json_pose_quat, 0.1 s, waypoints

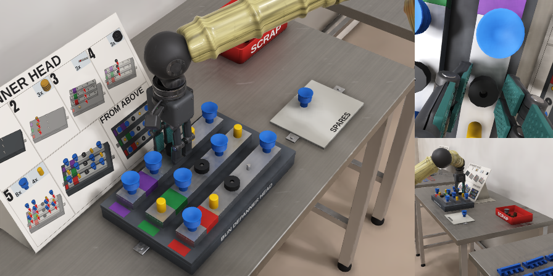R 759 -193 935, 0 0 -100, 94 -34 0, 38. Base. Camera 343 642 1871, 27 -66 -70, -93 -38 0
{"arm": {"position": [0.759, -0.193, 0.935], "rotation": [0.001, -0.820, -0.572, 0.000], "gripper": 0.038}, "base": [0.000, 0.000, 0.000]}

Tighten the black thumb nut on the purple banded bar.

{"arm": {"position": [0.759, -0.193, 0.936], "rotation": [-0.001, -0.653, -0.757, 0.000]}, "base": [0.000, 0.000, 0.001]}
